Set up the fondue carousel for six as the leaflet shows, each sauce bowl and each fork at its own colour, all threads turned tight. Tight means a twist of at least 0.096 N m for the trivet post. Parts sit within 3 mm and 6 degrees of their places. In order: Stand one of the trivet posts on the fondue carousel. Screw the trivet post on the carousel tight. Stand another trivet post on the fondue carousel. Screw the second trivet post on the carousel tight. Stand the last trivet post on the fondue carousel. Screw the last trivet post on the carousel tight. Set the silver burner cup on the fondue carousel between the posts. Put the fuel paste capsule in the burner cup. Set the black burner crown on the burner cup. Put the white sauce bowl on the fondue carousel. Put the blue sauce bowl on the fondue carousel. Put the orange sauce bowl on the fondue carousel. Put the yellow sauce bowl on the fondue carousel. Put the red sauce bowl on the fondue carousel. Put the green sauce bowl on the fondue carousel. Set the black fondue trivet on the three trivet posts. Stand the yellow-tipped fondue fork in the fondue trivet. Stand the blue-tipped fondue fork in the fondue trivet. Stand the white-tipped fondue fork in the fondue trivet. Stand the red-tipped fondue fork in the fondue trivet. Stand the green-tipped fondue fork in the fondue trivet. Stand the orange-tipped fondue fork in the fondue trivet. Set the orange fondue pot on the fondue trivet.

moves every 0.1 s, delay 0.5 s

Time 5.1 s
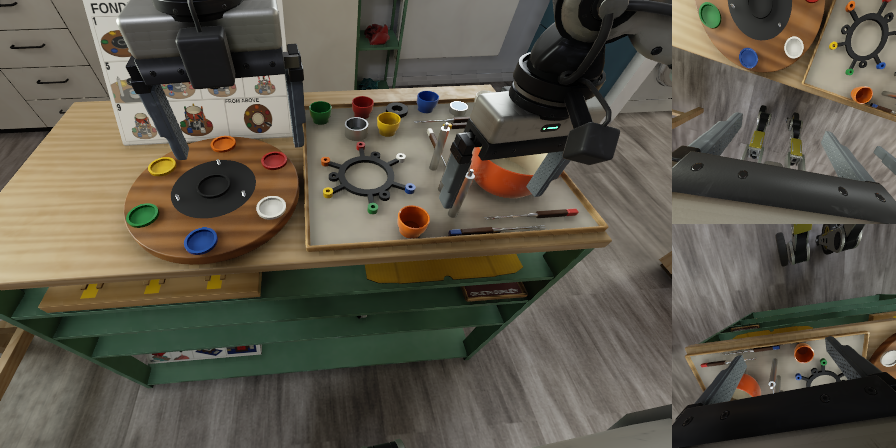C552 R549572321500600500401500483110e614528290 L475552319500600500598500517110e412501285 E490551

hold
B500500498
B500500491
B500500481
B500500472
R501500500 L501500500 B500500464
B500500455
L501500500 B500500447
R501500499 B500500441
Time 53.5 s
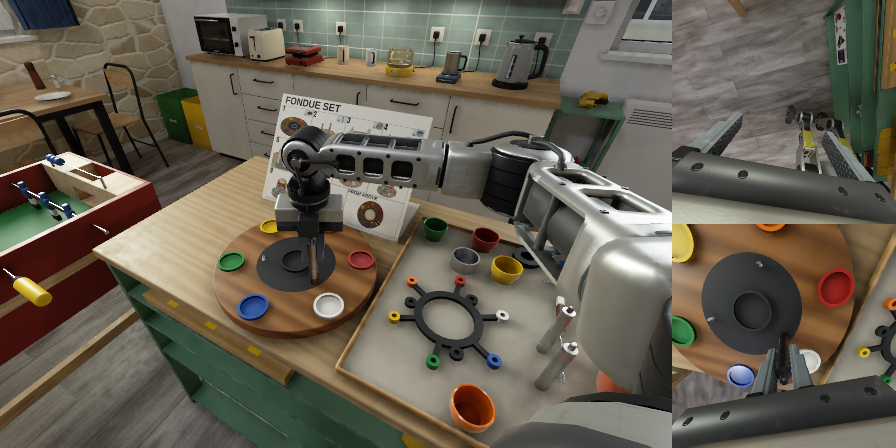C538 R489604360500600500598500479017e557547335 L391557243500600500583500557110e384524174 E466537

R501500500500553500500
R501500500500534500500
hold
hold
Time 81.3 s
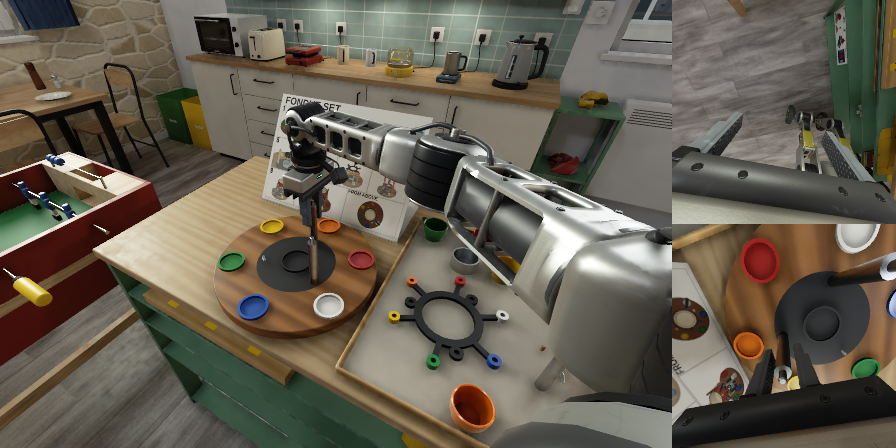C538 R487604391500600500465500406027e534545335 L391557243500600500583500557110e384524174 E466537

R500500500500446500500
R500500500500446500500
R500500500500446500500
R500500500500446500500
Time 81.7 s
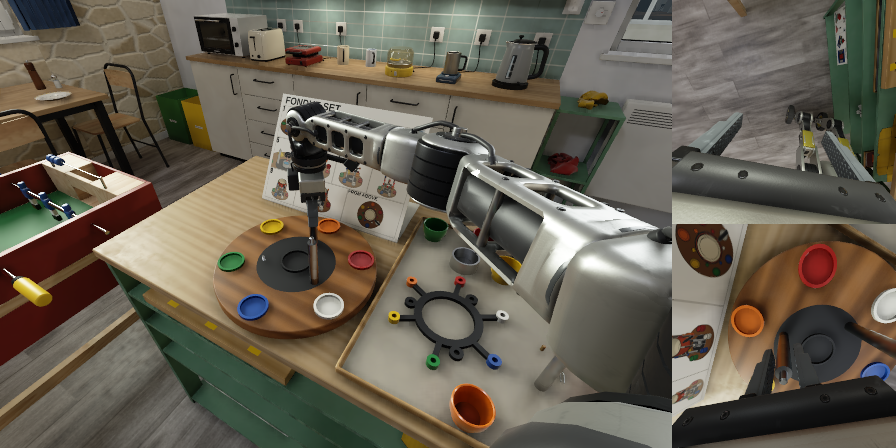C538 R487604390500600500534500406027e534544335 L391557243500600500582500557110e384524174 E466537

R500500501500446501500
R500500501500446501500
R500499500501446500500
R500499500501445500500
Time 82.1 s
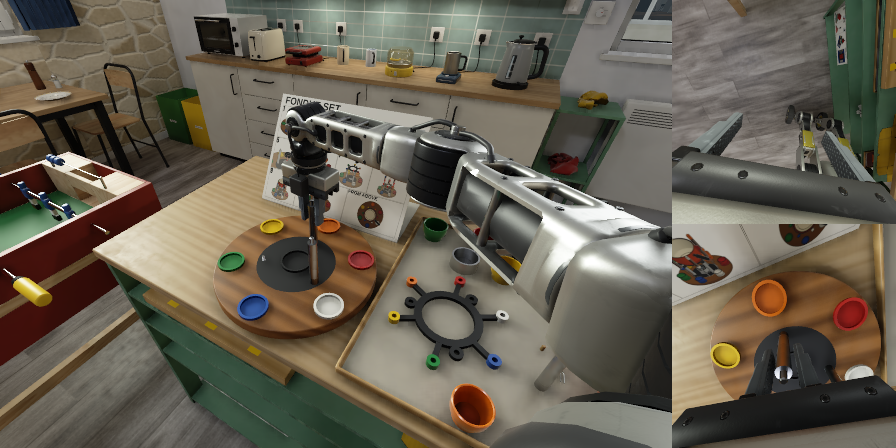C538 R488604390500600499592500460027e534544335 L391557243500600500582500557110e384524174 E466537

R500500500500445500500
R500500500500446500500
R500500500500446500500
R500500500500446500500
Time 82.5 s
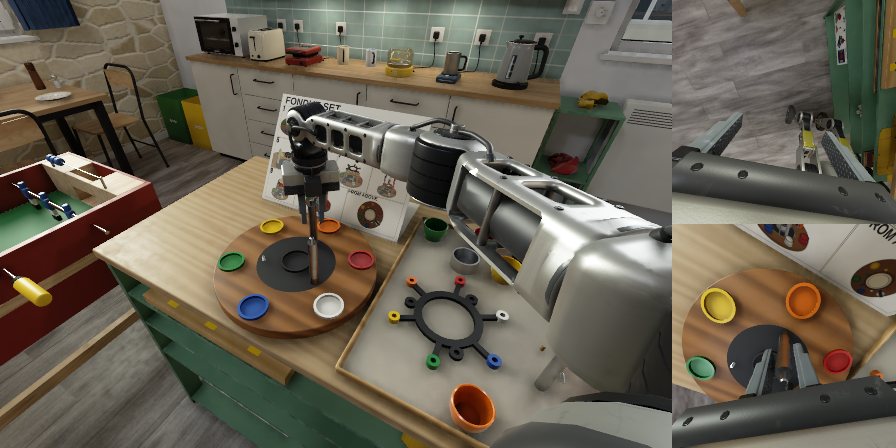C538 R487604391500600500588500548027e534543336 L391557243500600500583500557110e384524174 E466537

R500500500500446500500
R500500500500446500500
R500500500500446500500
R500500500500445500500
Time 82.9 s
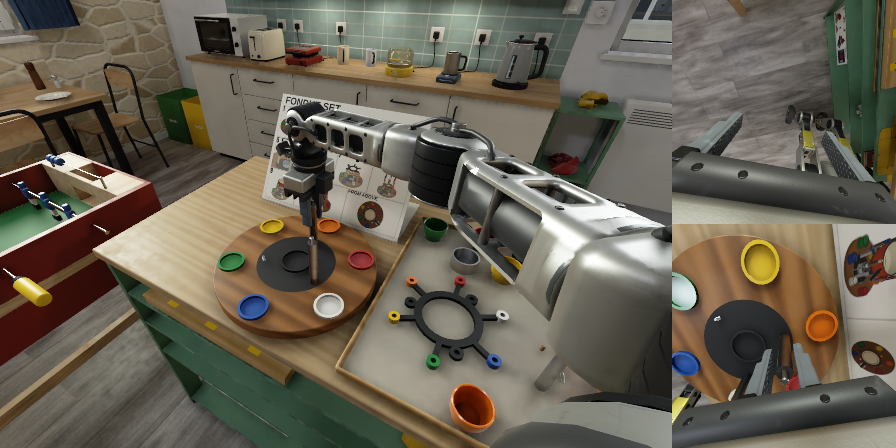C538 R488604391500600500526500597027e534543336 L391557243500600500582500557110e384524174 E466537

R500500500500445500500
R500500500500446500500
R500500500500446500500
R500500500500446500500
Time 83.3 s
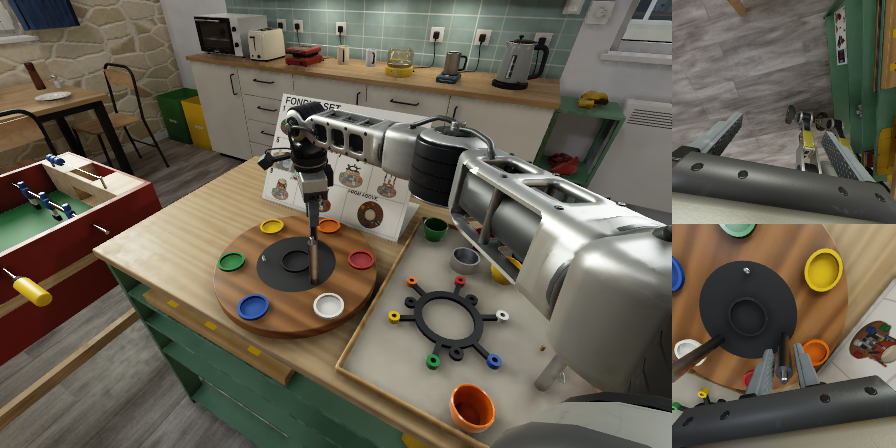C538 R487604391500600500457500590027e534543336 L391557243500600500582500557110e384524174 E466537

R500500500500446500500
R500500500500449500500
R500500500500468500500
R500500500500489500500
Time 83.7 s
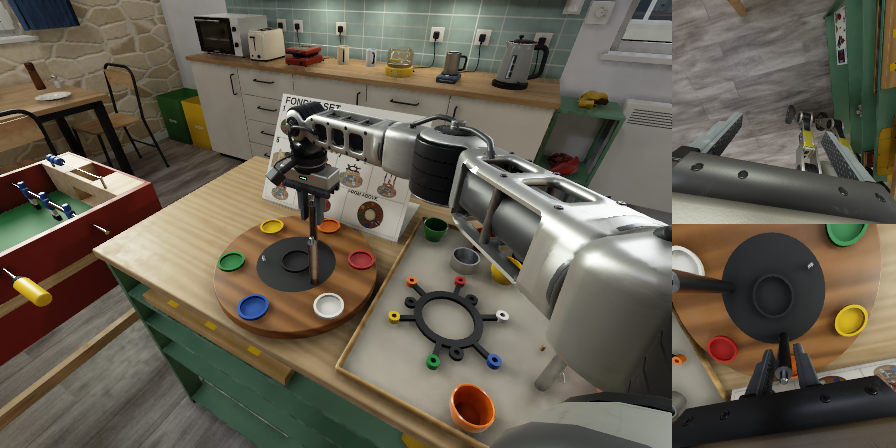C538 R487604391500600500402500521027e534542336 L391557243500600500582500557110e384524174 E466537

hold
hold
R500500500500500500473
hold
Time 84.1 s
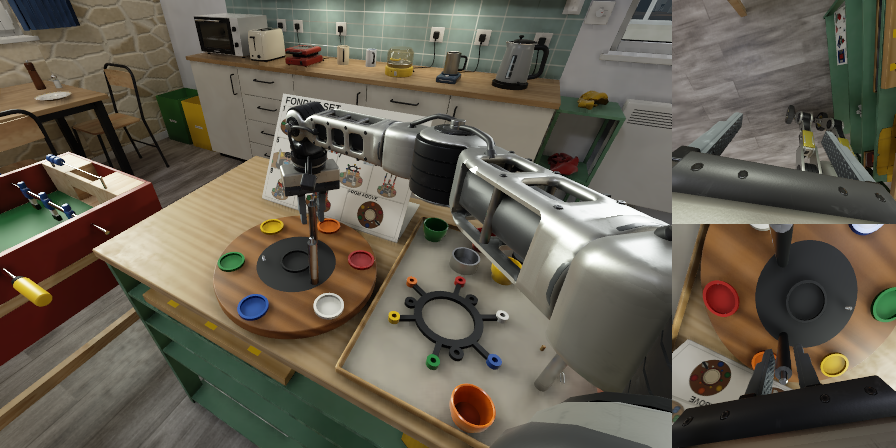C538 R487604391500600500407500464027e534542336 L391557243500600500583500557110e384524174 E466537

hold
hold
R500500500500512500500
R500500500500534500500
R500500500500549500500
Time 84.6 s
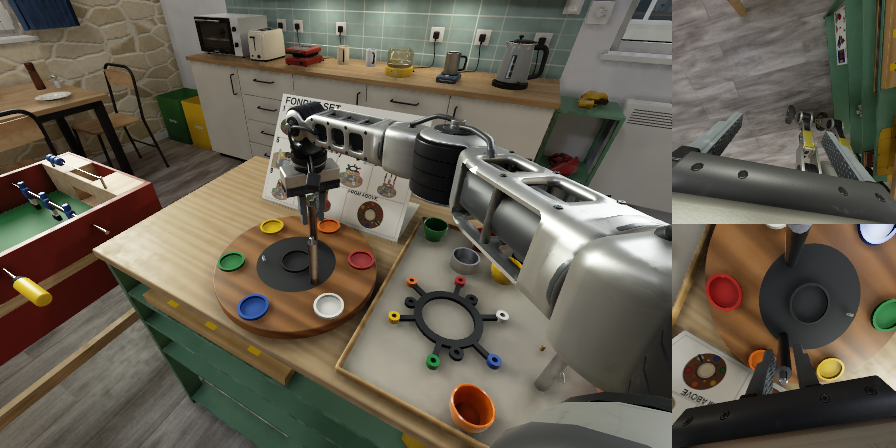C538 R488604391500600500407500463017e534542336 L391557243500600500583500557110e384524174 E466537

R500500500500553500500
R500500500500554500500
R500500500500555500500
R500500500500555500500
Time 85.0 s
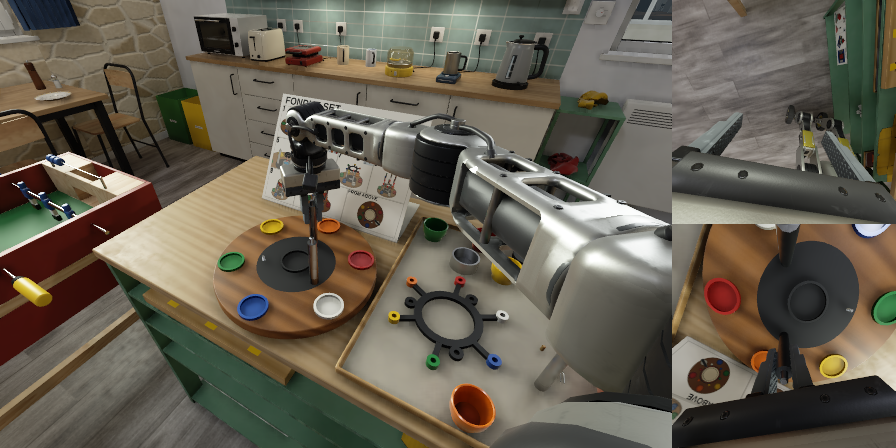C538 R488604391500600500401500485017e534542336 L391557243500600500582500557110e384524174 E466537

R500500500500554500500
R500500500500554500500
R500501500500554500500
R500501500500554500500
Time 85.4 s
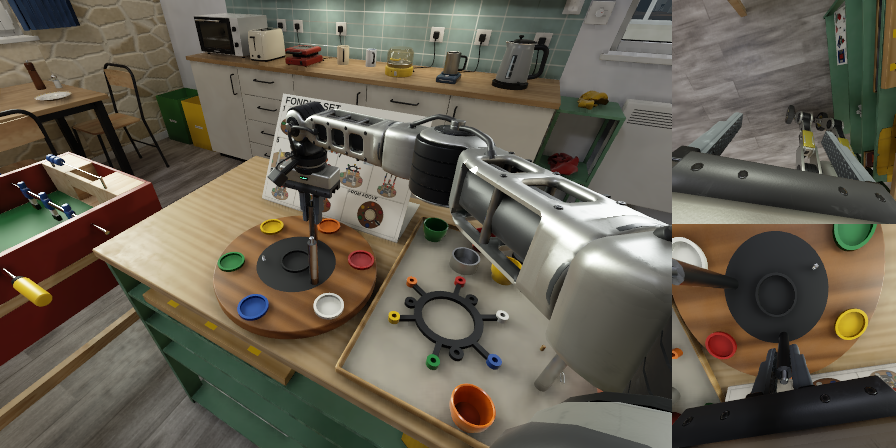C538 R488604391500600500421500561017e534543336 L391557243500600500582500557110e384524174 E466537

R500501499500554500500
R500501499500555500500
R500501500500555500500
R500501500500554500500
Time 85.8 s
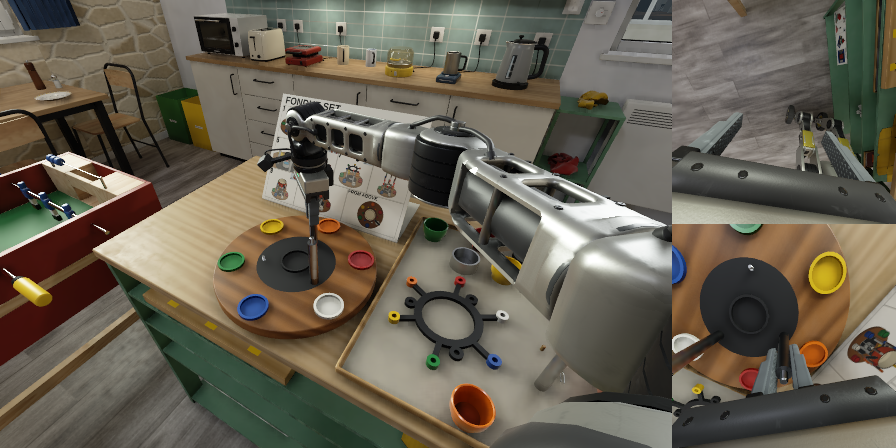C538 R488604391500600500489500599017e534543336 L391557243500600500583500557110e384524174 E466537

R500501499500554500500
R500501499500554500500
R500501499500554500500
R500501499500554500500
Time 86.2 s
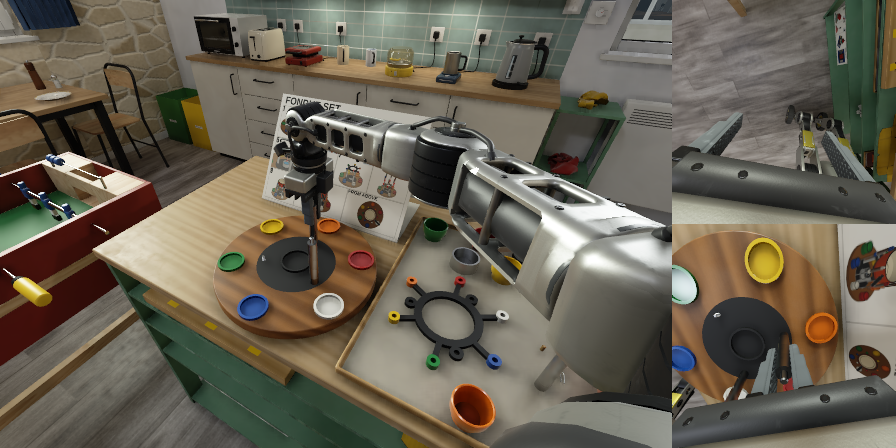C538 R488604391500600500572500569017e534543336 L391557243500600500582500557110e384524174 E466537

R499501499500555500500
R499501499500555500500
R499501499500554500500
R499501499500554500500
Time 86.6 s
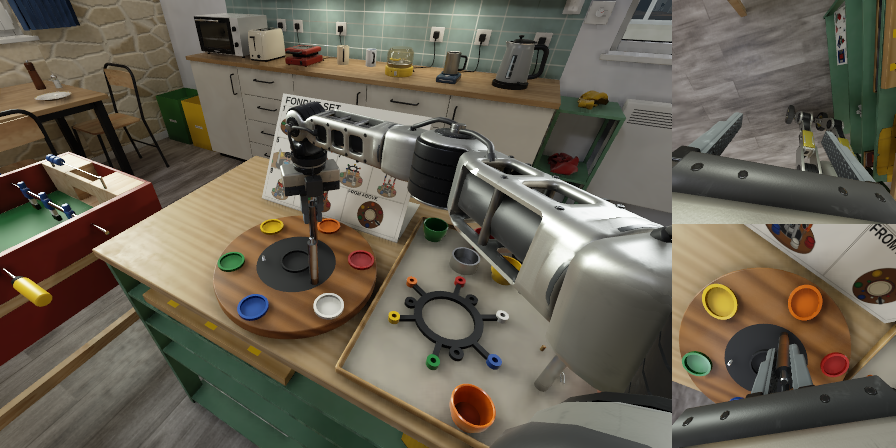C538 R488604391500600500600500495017e534543336 L391557243500600500582500557110e384524174 E466537

R499501499500554500500
R499501499500554500500
R499501500500554500500
R499501500500554500500
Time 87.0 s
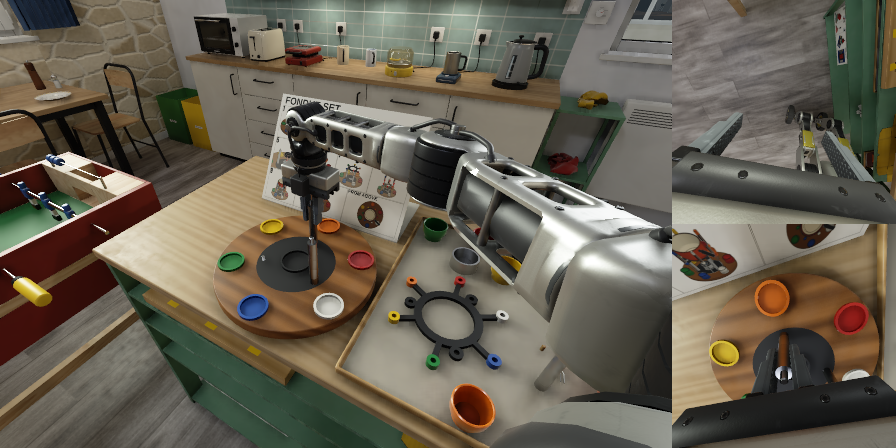C538 R488604391500600500572500431017e534544335 L391557243500600500582500557110e384524174 E466537

R499501500500554500500
R499501500500542500510
R499501500500521500500
R500500500
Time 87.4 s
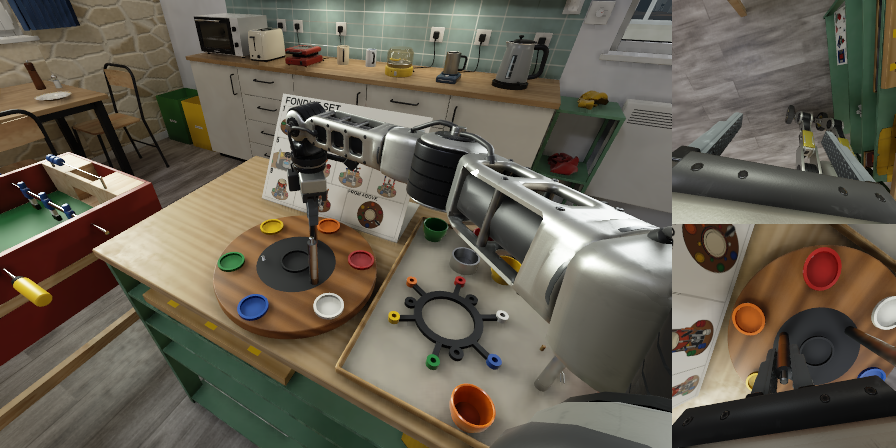C538 R488604391500600500490500401017e534544335 L391557243500600500582500557110e384524174 E466537

hold
R501500500500488500500
R500500500500466500500
R500500500500451500500
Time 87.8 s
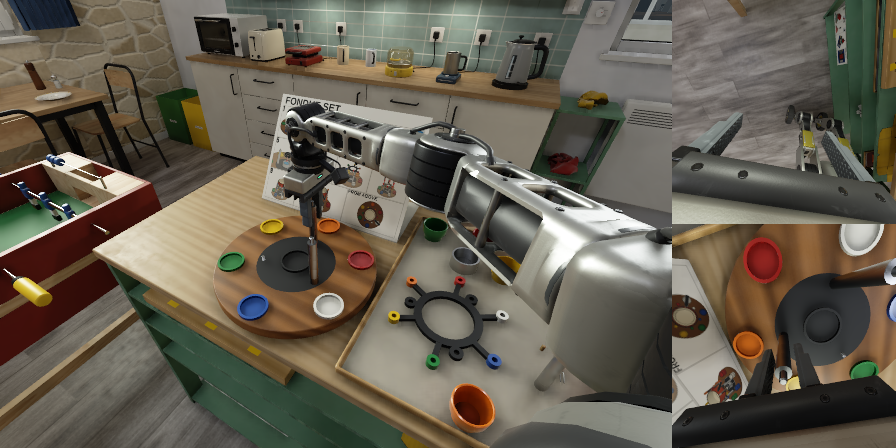C538 R487604391500600500444500417027e533545335 L391557243500600500582500557110e384524174 E466537

R500499500500446500500
R500500500500446500500
R500500500500446501500
R500500500500446501500
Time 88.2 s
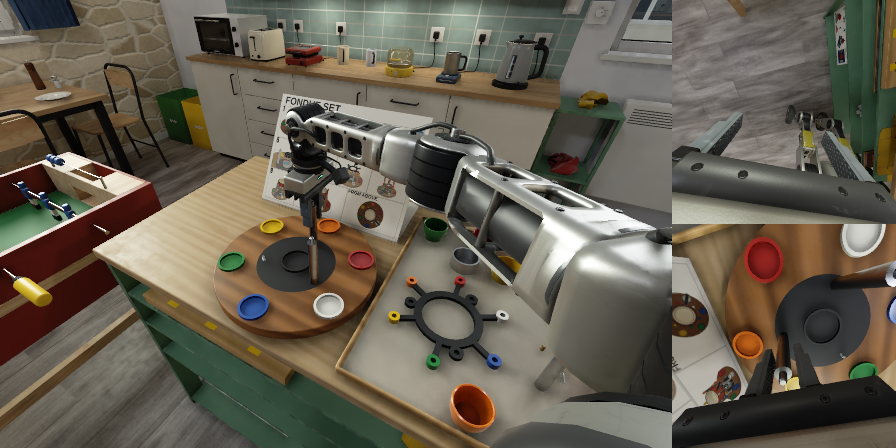C538 R487604390500600500465500406027e534545335 L391557243500600500582500557110e384524174 E466537

R500500501500445500500
R500500500500445500500
R500500500500446500500
R500500500501446500500
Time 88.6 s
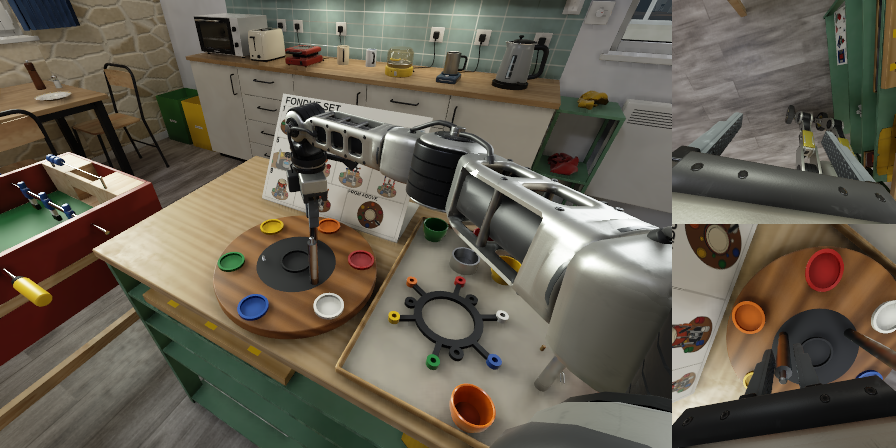C538 R487604390500600500543500410027e534544335 L391557243500600500582500557110e384524174 E466537

R500500500501446500500
R500500500500446500500
R500500500500446500500
R500500500500446500500
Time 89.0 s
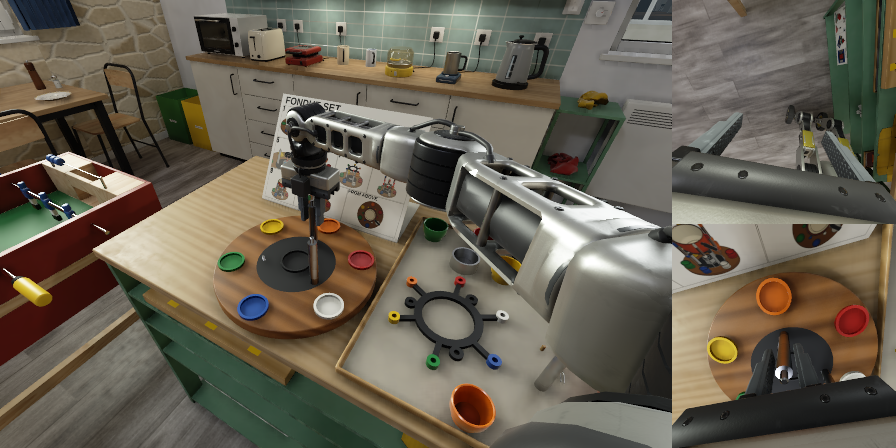C538 R488604391500600500598500479027e534544336 L391557243500600500583500557110e384524174 E466537

R500500500500446500500
R500500500500445500500
R500500500500445500500
R500500500500446500500
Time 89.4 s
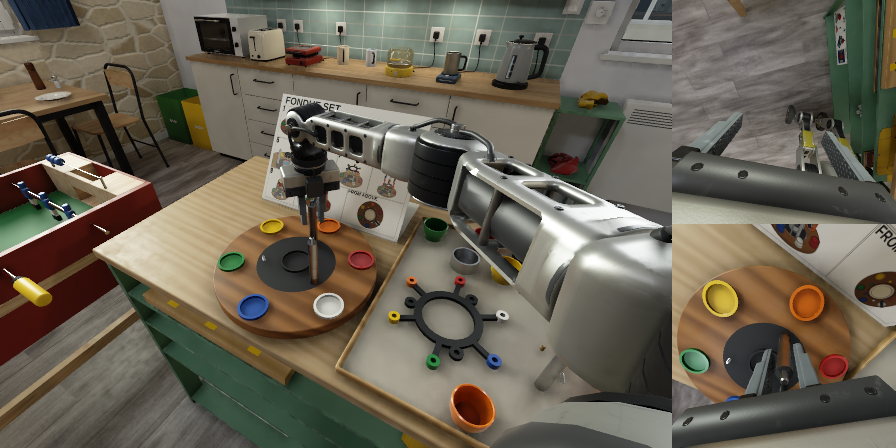C538 R487604390500600500583500556027e534543336 L391557243500600500583500557110e384524174 E466537

R500500500500446500500
R500500500500446500500
R500500500500446500500
R500500500500446500500
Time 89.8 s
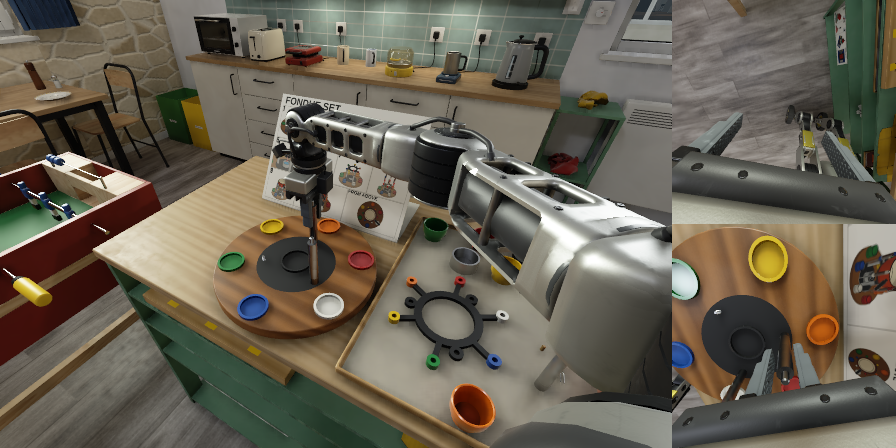C538 R487604390500600500525500597027e534543336 L391557243500600500582500557110e384524174 E466537

R500500500500446500500
R500500500500445500500
R500500500500445500500
R500500500500446500500
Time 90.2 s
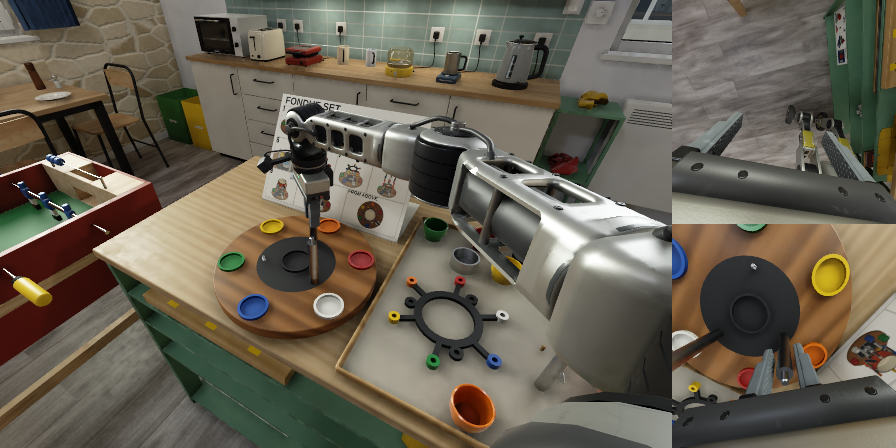C538 R487604390500600500448500585027e534543336 L391557243500600500582500557110e384524174 E466537

R500500500500446500500
R500500500500458500500
R500500501500479500500
hold
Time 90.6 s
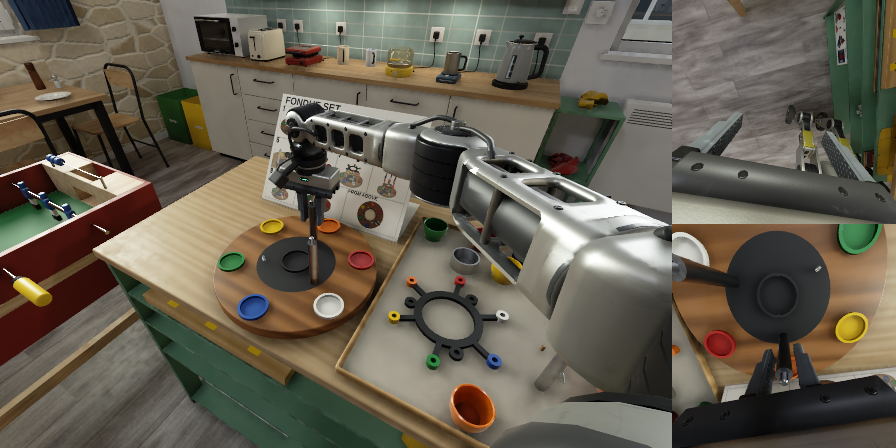C538 R487604390500600500402500520027e534542336 L391557243500600500582500557110e384524174 E466537

R500500500
hold
R500500500500501500473
R500500500
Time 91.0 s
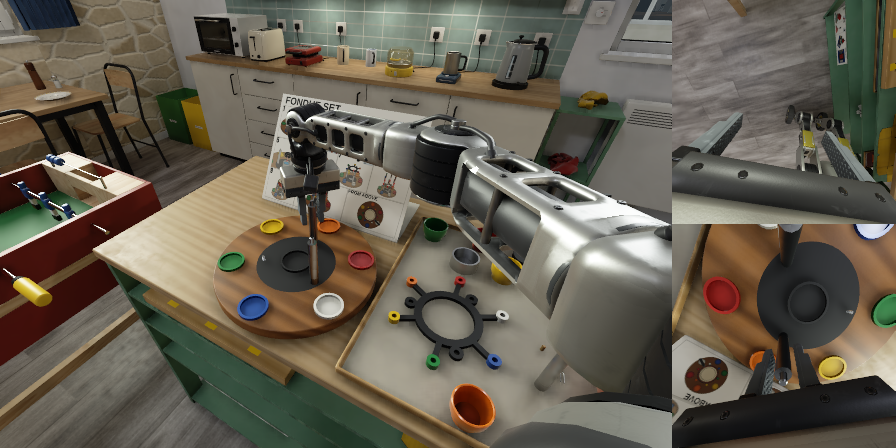C538 R487604391500600500407500462027e534542336 L391557243500600500583500557110e384524174 E466537

hold
hold
R500500500500512500500
R500500500500533500500
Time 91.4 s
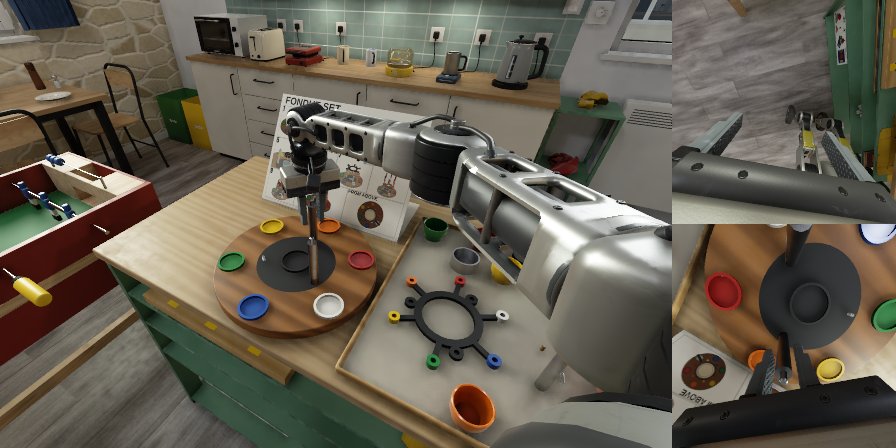C538 R488604391500600500407500463018e534542336 L391557243500600500583500557110e384524174 E466537

R500500499500549500500
R500500499499554500500
R500500500499554500500
R500500499500554500500
R500500499500554500500
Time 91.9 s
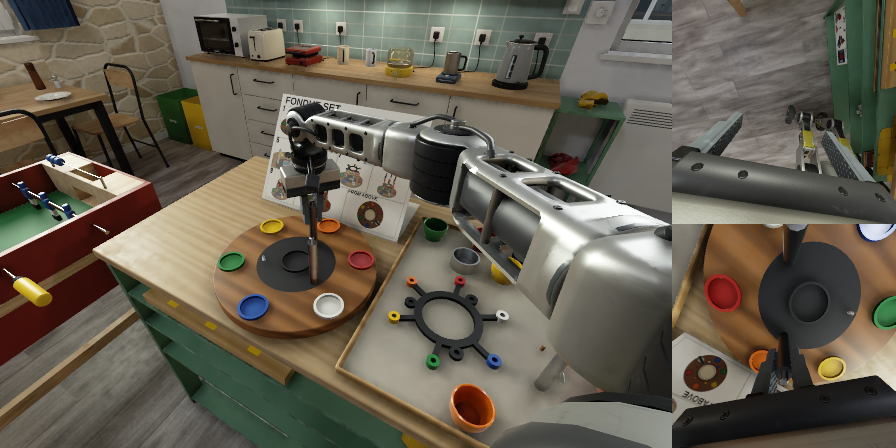C538 R488604391500600500403500476017e534542336 L391557243500600500582500557110e384524174 E466537

R500500500499554500500
R500500499499554500500
R500500499500555500500
R500500499500555500500
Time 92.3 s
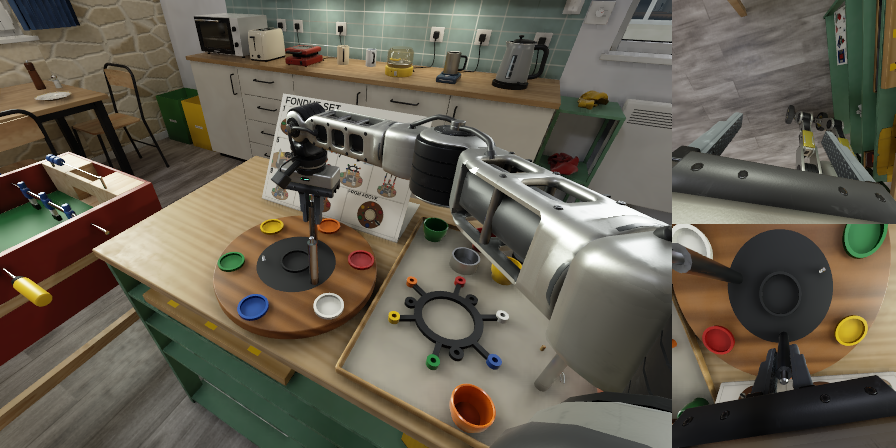C538 R488604391500600500415500553017e534543336 L391557243500600500582500557110e384524174 E466537

R500500500499554501500
R499500500500554501500
R499500499500554500500
R499500500500554500500
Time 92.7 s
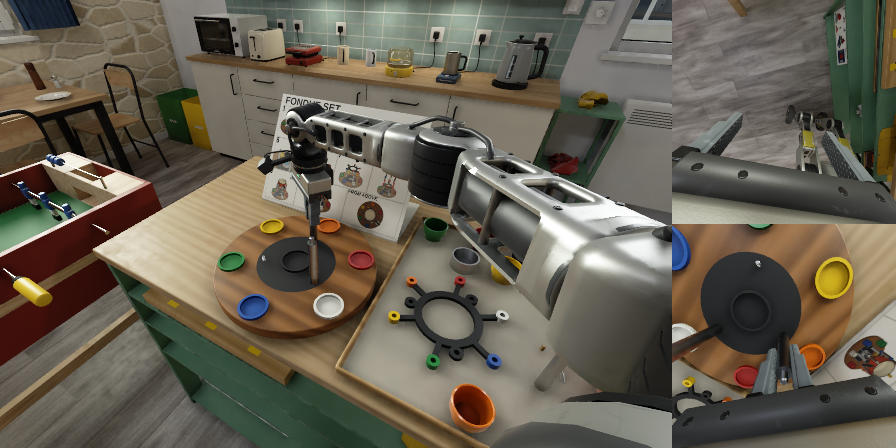C538 R488604391500600500479500598017e534543336 L391557243500600500582500557110e384524174 E466537

R500500500500555501500
R500500500500555501500
R500500500500554500500
R499500500500554500500
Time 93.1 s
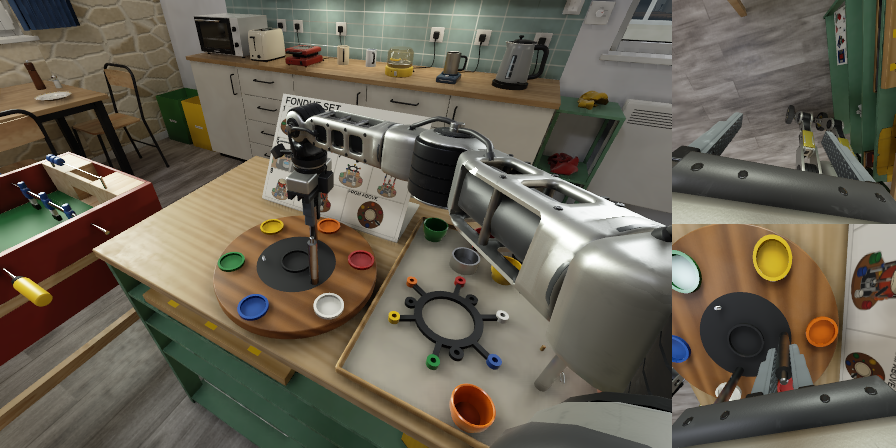C538 R488604391500600500557500582017e534543336 L391557243500600500583500557110e384524174 E466537

R500499500500554500500
R500499499500554500500
R500499500500555500500
R500499500500555500500
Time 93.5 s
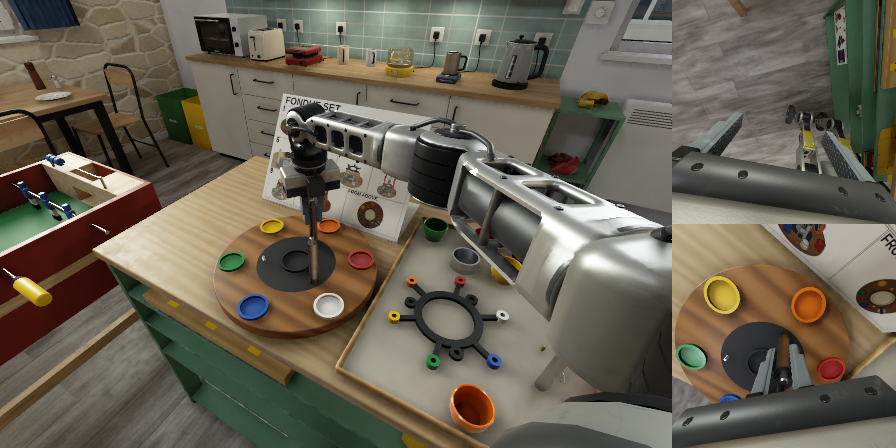C538 R488604391500600500599500515017e534543336 L391557243500600500583500557110e384524174 E466537

R500499500500555500500
R500499500500555500500
R500499500500555500500
R500500500500556500500
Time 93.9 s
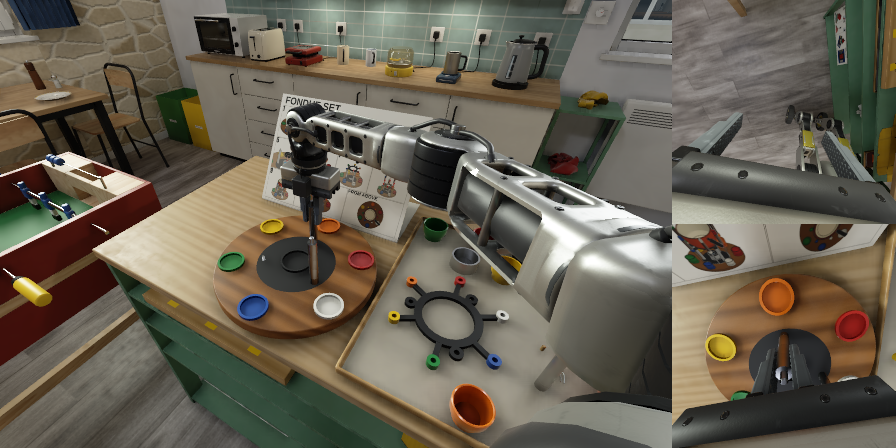C538 R488604391500600500573500431017e534544335 L391557243500600500582500557110e384524174 E466537

R501500500500556500500
R500500499500544500500
R500500499499522500500
hold
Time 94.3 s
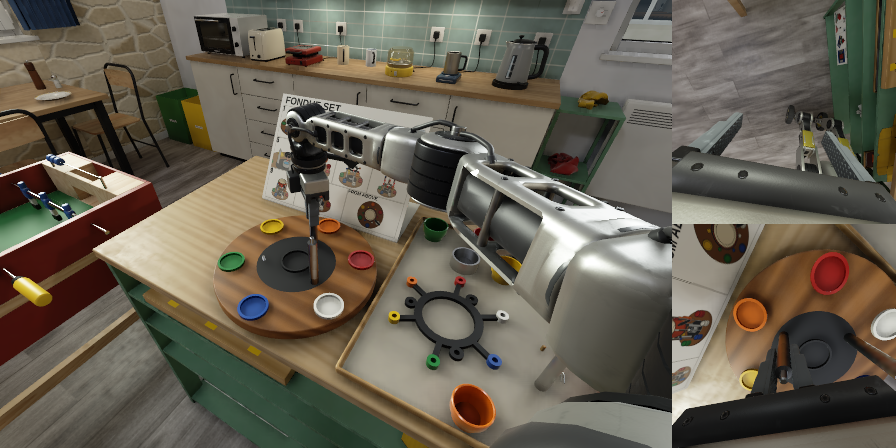C538 R487604391500600500512500401017e534544335 L391557243500600500582500557110e384524174 E466537

hold
hold
R500500499500501500519
hold
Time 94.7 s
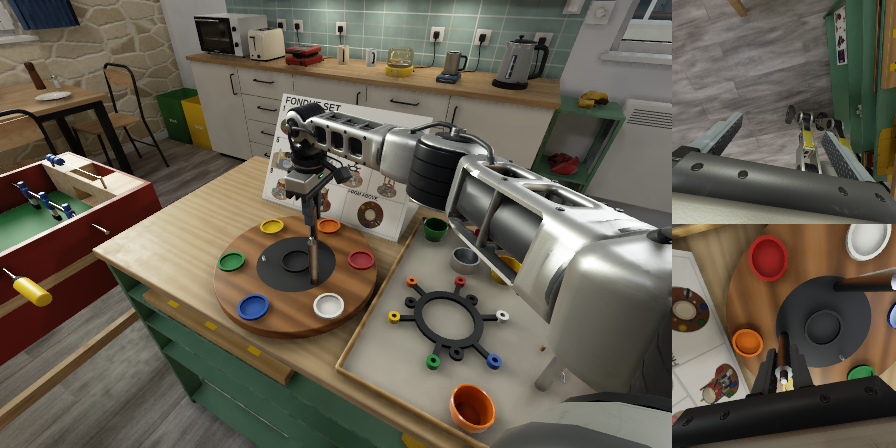C538 R487604391500600500446500416018e533544335 L391557243500600500583500557110e384524174 E466537

hold
hold
hold
hold
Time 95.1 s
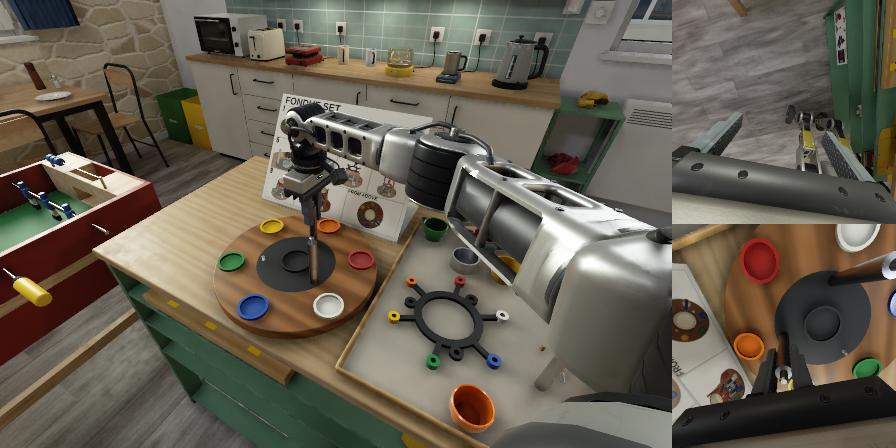C538 R487604390500600500445500416032e534545335 L391557243500600500583500557110e384524174 E466537

R500490500
R501478500e503493502
R503464498e508488503
R506455495500497500500e515483503
R517453486500490500500e531485504
R529459475500483500500
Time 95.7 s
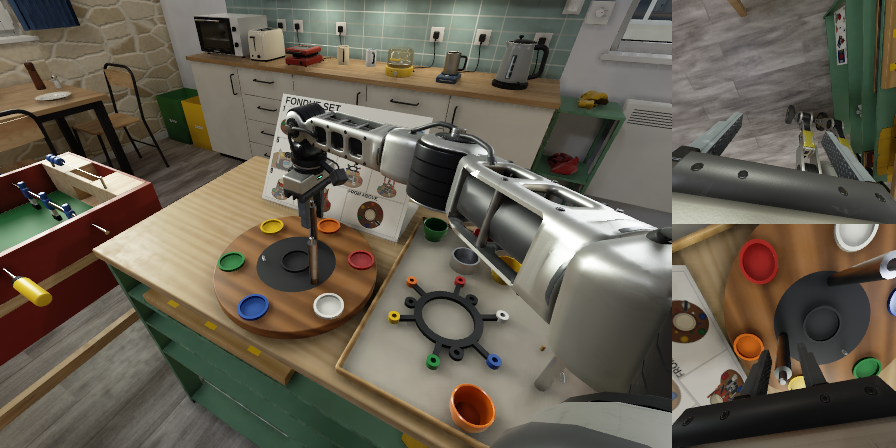C538 R487604390500600500445500417036e534544335 L391557243500600500582500557110e384524174 E466537

R539471468500481500500
R543482464499482500503
R543491462499476500500
R543497462499470500500
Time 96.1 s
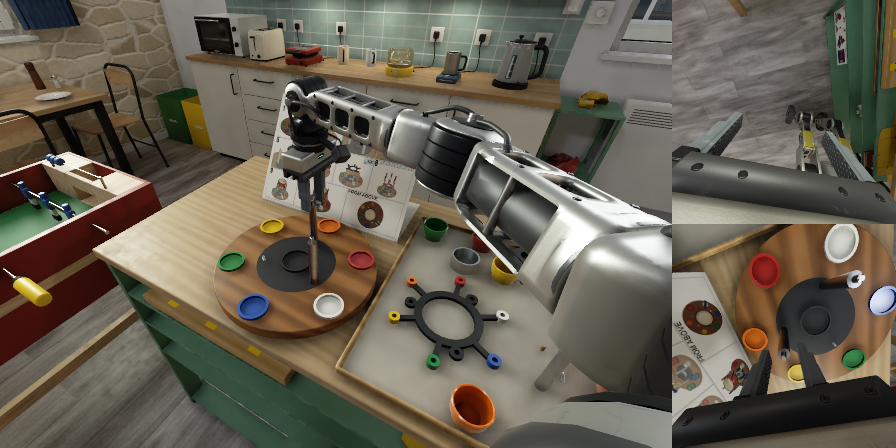C538 R489587389500600500448500415036e542538337 L391557243500600500582500557110e384524174 E466537

R544502461499470499500
R546504460499473499500
R547506460498475500500
R547506460498476500500
